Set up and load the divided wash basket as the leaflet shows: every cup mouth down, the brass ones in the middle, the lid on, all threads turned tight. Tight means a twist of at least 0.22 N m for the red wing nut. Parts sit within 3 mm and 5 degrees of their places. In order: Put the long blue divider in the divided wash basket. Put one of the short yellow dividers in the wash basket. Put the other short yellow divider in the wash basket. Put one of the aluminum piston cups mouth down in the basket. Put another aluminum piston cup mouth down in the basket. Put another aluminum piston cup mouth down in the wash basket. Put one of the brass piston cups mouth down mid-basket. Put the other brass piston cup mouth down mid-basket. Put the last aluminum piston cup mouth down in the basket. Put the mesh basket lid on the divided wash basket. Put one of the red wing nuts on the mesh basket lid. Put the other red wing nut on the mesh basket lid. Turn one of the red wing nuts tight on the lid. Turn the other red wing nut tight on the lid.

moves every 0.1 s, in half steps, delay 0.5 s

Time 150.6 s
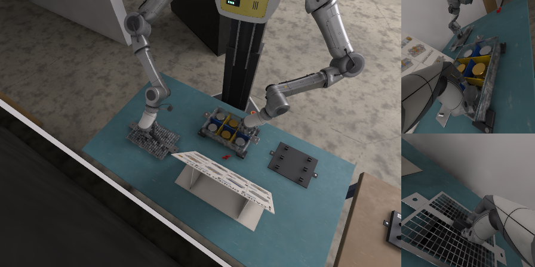C560 R428740384497600495446494416001t516537634i517561636m507549568r489547560e420653486 L553739389500600500598500521025t514478634i516421636m507453574r489456566e655668430

Rt501534484 Lt501488498m500499499
Rt501534484 L502498502t501488498m500499499r500498499
Rt501534484 L502498502t501488498
Rt501534484 Lt501488498
Rt501534484 Lt501488498
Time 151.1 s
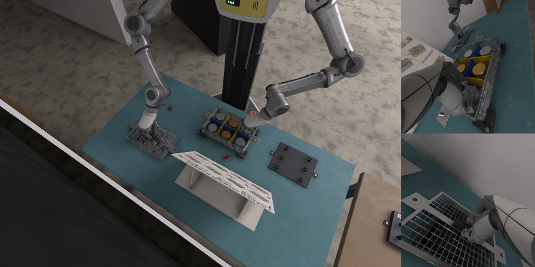C560 R428740384497600495446494416001t516537634i517561636m507549568r489547560e420653486 L553739389500600500598500521025t514478634i516421636m507453569r489455561e655667430

Rt501534484 Lt500492499i501507499
Rt501534484 L500498502500496500500t500499500i500501500
Rt501534484 Lt500501500i500499500
Rt501534484 L500496504500500500500
Rt501534484 Lt500501500i500499500
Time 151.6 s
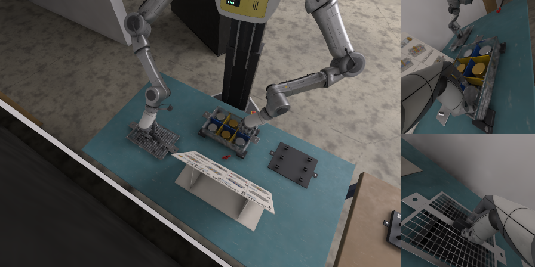C560 R428740384497600495446494416001t516537634i517561636m507549568r489547560e420653486 L554739389500600500598500521026t514478634i516421636m507451568r489453560e656667430

Rt501534484 L502498502t500501500
Rt501534484 L502490502t499503500i500497500
Rt501534484 L502468502
Rt501534484 L502446498m500500501r500501501
Rt501534484 L503434490500494500500t500499500m500501506r500502505
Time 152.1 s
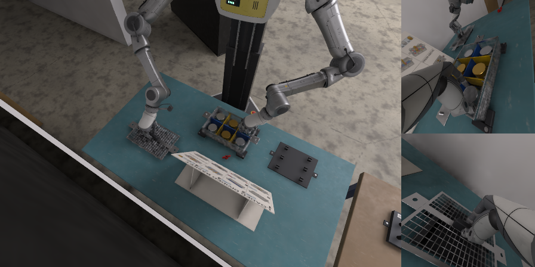C560 R428740384497600495446494416001t516537634i517561636m507549568r489547560e420653486 L554738390500600500598500522029t514480634i516419636m507451568r489453560e656668430

Rt501534484 L509428469500480500500t500499500r500503507
Rt501534484 L517426436500464500500m500500506r500503507
Rt501534484 L519424414500452500500m500500506r500501506
Rt501534484 L509424415500444498500m500500506
Rt501534484 L494424426500438498500m500501504
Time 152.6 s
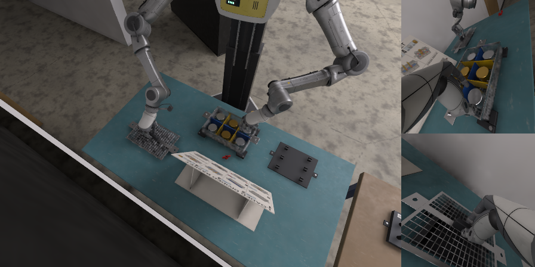C560 R428740384497600495446494416001t516537634i517561636m507549568r489547560e420653486 L554729388500600500597500524032t513483634i516416636m507452569r489454562e658663428

Rt501534484 L480424440498436500500r500500501
Rt501534484 L470426449498436500500m500500501
Rt501534484 L459432456498438498500
R500496502t501534484 L448452461498438498500
Rt501534484 L432488467498436498500
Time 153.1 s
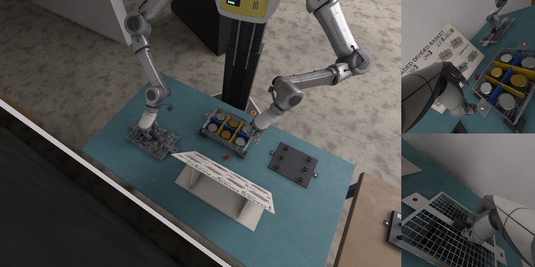C560 R428740384497600495446494416001t516537634i517561636m507549568r489547560e420653486 L557708368500600501577500564031t513482634i516416636m507453579r489456571e655663424

Rt501534484 L421528478500436498500
Rt501534484 L419568495498440496500
Rt501534484 L424590504498444496500i500501500
Rt501534484 L435596509498452498500e390532524
Rt501534484 L451590509498464498500e418520523
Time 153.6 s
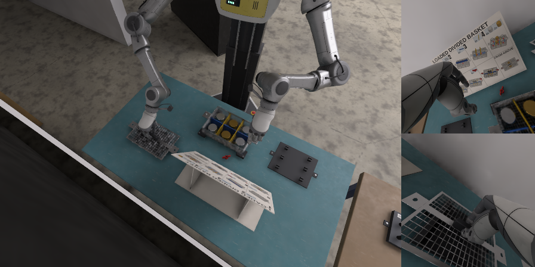C560 R428739384497600495446494416001t516537634i517561636m507549568r489547560e420653486 L545695355499600500527500596031t513482634i516416636m507453580r489456571e629671416

Rt501534484 L477572507498482498500
Rt501534484 L494548505498494500500
Rt501534484 L502524504
Rt501534484
Rt501534484
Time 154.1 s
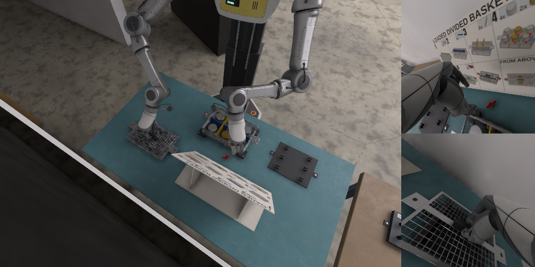C560 R427740384497600495446494416001t516537634i517561636m507549568r489547560e420653486 L526717354500600501479499598031t513482634i516417636m507453580r489456571e599680420

Rt501534484
Rt501534484 L507498507t500501500i500499500
Rt501534484 L518498520
Rt501534484 L536496536500502500500
Rt501534484 L556496554
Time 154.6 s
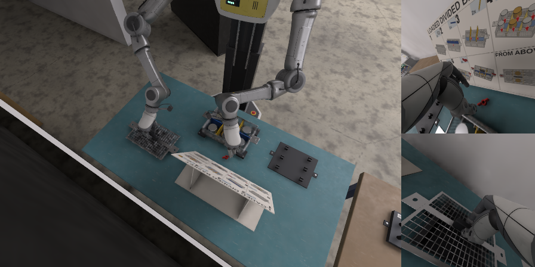C560 R428740384497600495446494416001t516537634i517561636m507549568r489547560e420653486 L525724355500600500477500597031t513482634i516417636m507453580r489456571e597682422

Rt501534484 L567498565500502500500e570520535
Rt501534484 L567504567500502500500e572518537
Rt501534484 L554514555500502500500
Rt501534484 L529526529
Rt501534484 L509528509
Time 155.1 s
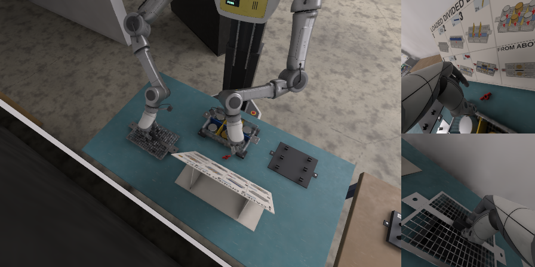C560 R427740384497600495446494416001t516537634i517561636m507549568r489547560e420653486 L532723362500600500478500597032t513482634i516416636m507453580r489456571e606685427

Rt501534484 L500516502
Rt501534484
Rt501534484 L502498502
Rt501534484
Rt501534484
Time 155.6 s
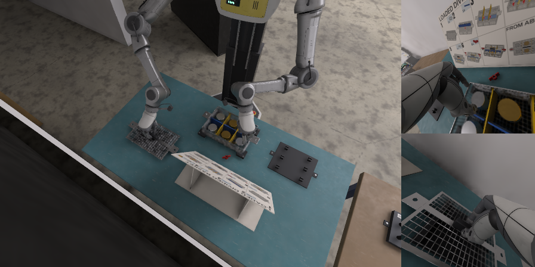C560 R428739384497600495446494416001t516537634i517561636m507549568r489547560e420653486 L543728373500600499479501598032t513482634i516416636m507453580r489456571e618689435

Rt501534484 L502500502
Rt501534484 L502510500
Rt501534484 L502522502
Rt501534484 L502526502
Rt501534484 L502522502
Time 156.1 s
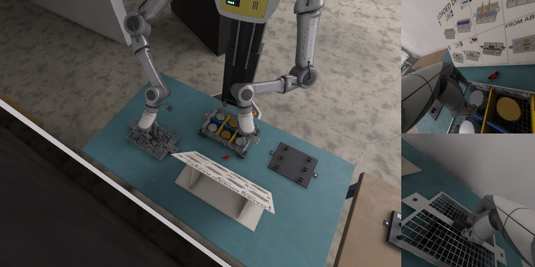C560 R428739384497600495446494416001t516537634i517561636m507549568r489547560e420653486 L543729373500600499479501598032t513482634i516416636m507453580r489456571e618689435

Rt501534484 L502520502
Rt501534484 L500518502
Rt501534484 L502516502
Rt501534484 L502514502e499496494
Rt501534484 L500510502e499496494
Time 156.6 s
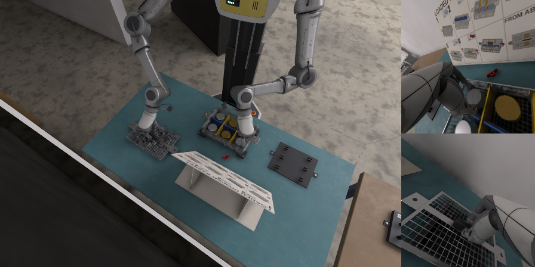C560 R428740384497600495446494416001t516537634i517561636m507549568r489547560e420653486 L543734372500600499479501598032t513482634i516416636m507453580r489456571e618690437

Rt501534484
Rt501534484
Rt501534484 Lt500499500i500502500
Rt501534484 Lt501495500i500505500
Rt501534484 Li500506500
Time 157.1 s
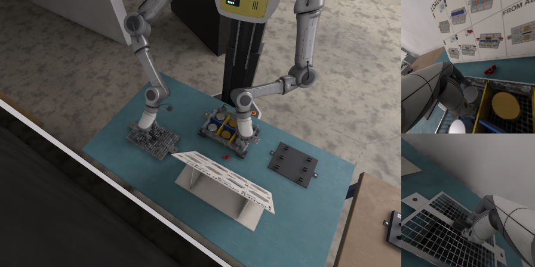C560 R427740384497600495446494416001t516537634i517561636m507549568r489547560e420653486 L543739372500600499479501598032t513482634i516416636m507453580r489456571e618690437

Rt501534484 Lt501495500i500506500
Rt501534484 Lt500499500i500503500
Rt501534484 L502498502t500495499i501507499m500500499r500500499
Rt501534484 Lt500490498i501511498m500500496r500500497
Rt501534484 Lt501488498i502513497
Rt501534484 Lt500489498m500500497r500500497
Rt501534484 Lt501487498i501513498m500500497r500500497
Rt501534484 Lt501487498m500500497r500500497
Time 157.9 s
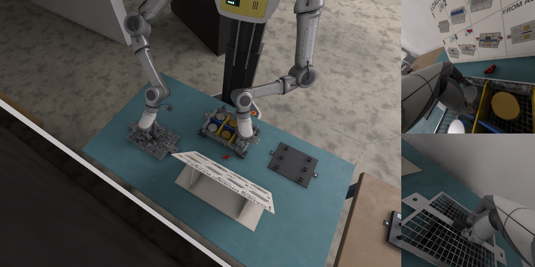C560 R428740384497600495446494416001t516537634i517561636m507549568r489547560e420653486 L543739372500600499479501598027t514479634i516420636m507453580r489456571e618690437

Rt501534484 Lt501487498m500500497r500500497
Rt501534484 Lt501487498m500500497r500499497
Rt501534484 Lt501487498m500500497r500499497
Rt501534484 Lt501487498m500500497r500499497
Rt501534484 L500496502t501487498m500500497r500499498
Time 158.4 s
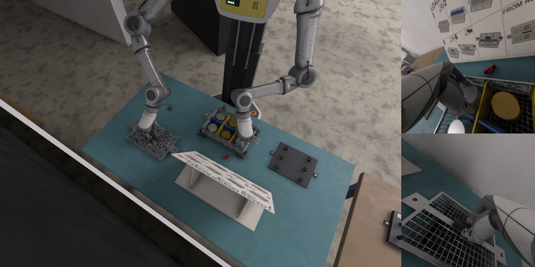C560 R427740384497600495446494416001t516537634i517561636m507549568r489547560e420653486 L543739372500600499479501598025t514479634i517422636m507453575r489456566e618690437

Rt501534484 Lt501487498m500499498
Rt501534484 L498498502t501487497m500499498r500498499
Rt501534484 Lt501487497m500499499
Rt501534484 Lt501487498
Rt501534484 Lt501488498
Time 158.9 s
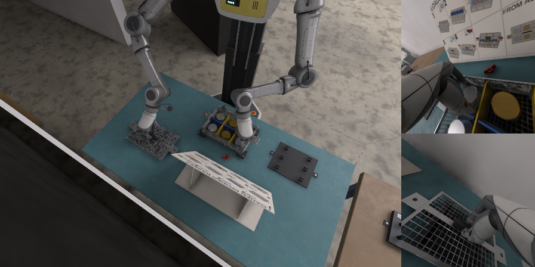C560 R427740384497600495446494416001t516537634i517561636m507549568r489547560e420653486 L543739372500600499479501598025t514479634i516422636m507453570r489455562e618690437

Rt501534484 Lt501488498
R502494502t501534484 Lt501489499i501511498
R502478502t501534484 Lt500495499i500504499
R504456504t501534484e485472496 L502498502500498500500t500500499i500499500
R527436507t501534484e481464496 Lt500501500
R556422512t501534484e483466496 L502496502500502500500
R580416516t501534484e489470489 L502496502500502500500t500501500i500499500
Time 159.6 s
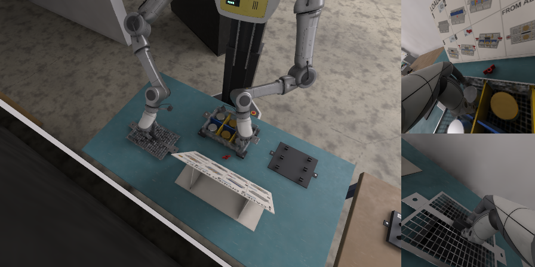C560 R428740384497600495446494416001t516537634i517561636m507549568r489547560e420652486 L543739373500600499479501598026t514479634i516422636m507451568r489453560e617690437

R595418520t501534484e496474482 L502496502500498500500t500502500i500498500
R603428521t501534484e507486475 L502486502t499503500i500496500
R609440523t501534484e517494466 L502470502500502500500i500496500m500501503r500501502
R615452522t501534484e528504459 L500458502t500501500i500498500m500501506r500502506
R621460523t501534484e537510452 L502448500500502500500t500499500m500500506r500503507
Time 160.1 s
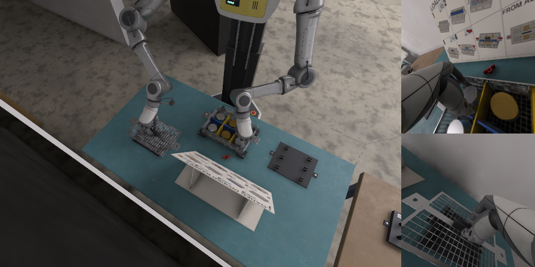C560 R435725385497600494446493416001t516537634i517561636m507549568r489547560e415644486 L542738373500600499479501598029t513481634i516420636m507451568r489453560e617690437

R623472525t501534484e547520449 L521448490500508500500i500501500m500500507r500502507
R625482525t501534484e557528446 L544456475500514500500m500500506r500501505
R627492525t501534484e567534447 L562466461500522500500t500499500m500501505
R627502525t501534484e575538448 L576474454502530500500r500500502
R623520525t501534484e584544455 L581478451502534500500
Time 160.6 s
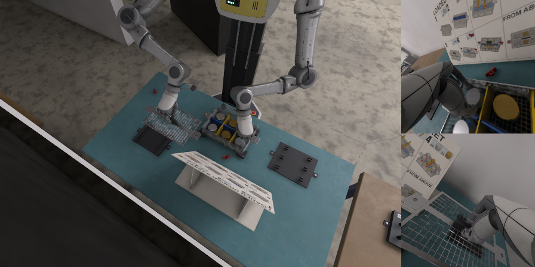C560 R463709391497600494446493416001t516537634i517561636m507549568r489547560e420644478 L542731373500600499479501598033t513483634i516416636m507453572r489455564e618689435

R615538524t501534484e587548463 L581480451500534502500m500500501
R607546519t501534484e587546471 L576480454498530502500
R596542510500500500500t501534484e586540475 L570482458500524500500
R572530498t501534484e570524478 L553486468500516500500
R549518487t501534484e550510481 L534490480500510502500
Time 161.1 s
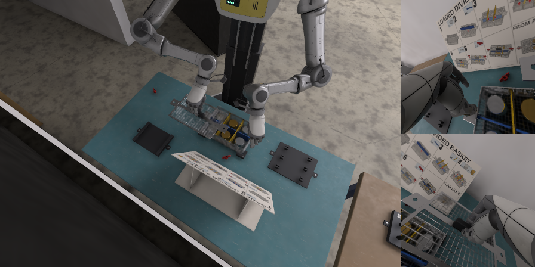C560 R497707397497600494446493416001t516537634i517561636m507549568r489547560e438654465 L557722363501600500499500600031t513482634i516416636m507453580r489456571e637679430

R523506488t501535484 L515492492
R506498497t501534484 L504494498498502500500
Rt500534483 L498496502
Rt500534483
Rt500534484
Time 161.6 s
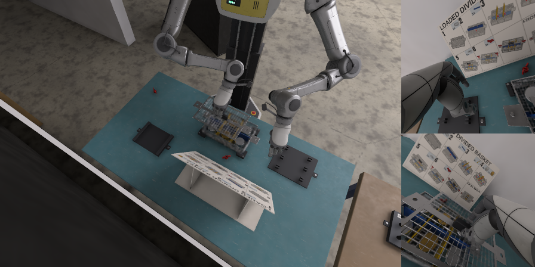C560 R522718398496600495446494416001t516537634i517561636m507549568r489547560e458662459 L575718352500600500521500598031t513482634i516416636m507453580r489456571e654667428

Rt500534484
Rt500534484
R498498502t500534484
Rt500534484
Rt500534484
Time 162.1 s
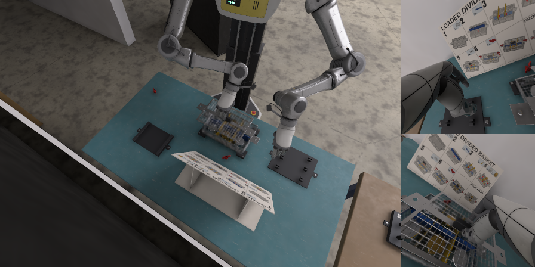C560 R524718397496600495446494416001t516538634i517561636m507549568r489547560e459662458 L576718351500600500523500597031t513482634i516416636m507453580r489456571e654667428

Rt500534484
Rt500534484
Rt500534484
Rt500534484 Lt499505501i501494501m499499509
Rt500534484 Lt497515501i504484501m498492529
Rt500534484 Lt496522500i508476499m498463548
Rt500534484 Lt497522498i507482499m499438543
Rt500534484 Li505490499m499447523
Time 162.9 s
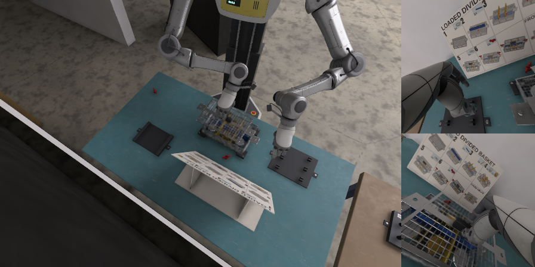C560 R524719397496600495446494416001t516538634i517561636m507549568r489547560e459662458 L576718351500600500523500597031t513482634i516416636m507453580r489456571e654667428

Rt500534484 Li503495499m503473503
Rt500534484 Lm502490499
Rt500534484
R504498500t500534484 Li500499500
R515502492t500534484
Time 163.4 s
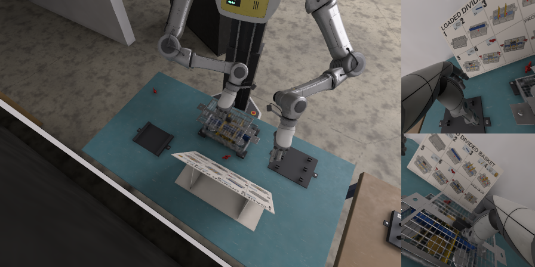C560 R524719397496600495446494416001t516538634i517561636m507549568r489547560e459662458 L576718351500600500523500597098t509508634i524390636m504397636r489456571e654667428

R525508485498500500500t500534484
R530512483t500534484
R527514485498500498500t500534484
R515514492t500534484
R504514500t500534484
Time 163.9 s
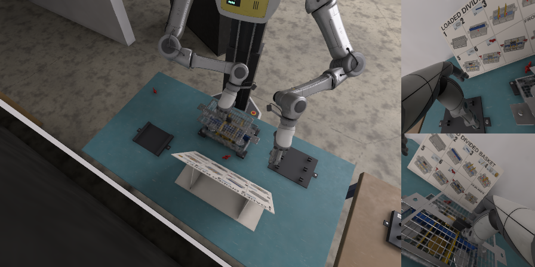C560 R525719396496600495446494416001t516538634i517561636m507549568r489547560e461663458 L576718351500600500523500597104t509510633i526389635m506387635r489456571e654667428

R500506502t500534484
Rt500534484
Rt500534484
Rt500534484
R500498502t500534484e499494494
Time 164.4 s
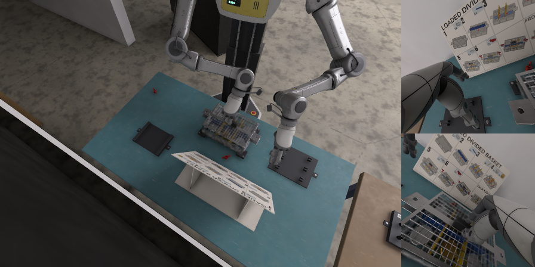C560 R531724392497600494446493416001t516538634i517561636m507549568r489547560e467665457 L576718351500600500523500597104t509510633i526389635m506387635r489456571e654667428

R498504502498498500500t500534484e502496496
R498506504t500534484e502500500
R498508504t500534484e504502502
R500508504t500534484e504502500
R500508504t500534484
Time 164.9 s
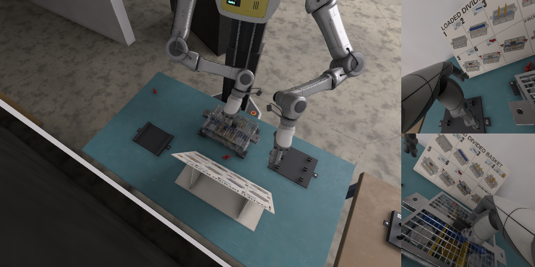C560 R531724392497600494446493416001t516538634i517561636m507549568r489547560e467664456 L576718351500600500523500597104t509510633i526389635m506387635r489456571e654667428

R498508502t500534484
R498508502t500534484
Rt500534484
Rt500534484
Rt500534484
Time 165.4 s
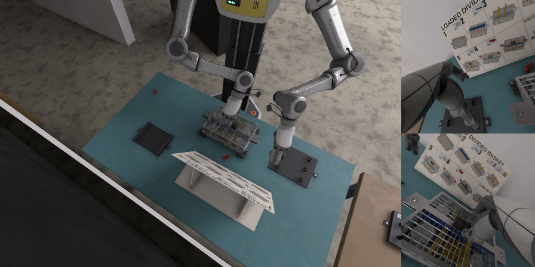C560 R531727392497600493447492416001t516538634i517561636m507549568r489547560e468665457 L576718351500600500523500597104t509510633i526389635m506387635r489456571e654667428

Rt500534484
R498498502t501529488i505472487
Rt499523492i503482493m500499504
Rt495506499i501502501m499496521r500499502
Rt493475503i502530503m497515552r500498505
Rt493463502i506545500m498555560r500497508
Rt493457498i507541498m500560541r500497507
Rt496474496i506523496m501546519r500499506
